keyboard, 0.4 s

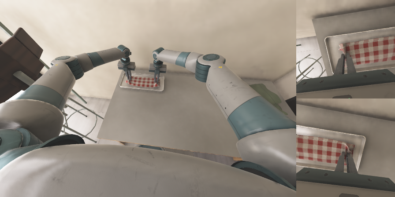R 73 661 593, 0 100 0, 99 0 -12, 10. L -167 661 621, 0 100 0, 99 0 -12, 9. Base. Head 8 58. Camera 698, 0 85 53, 100 0 0

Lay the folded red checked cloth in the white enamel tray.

R> d1 f5 x5 L> f6 x4
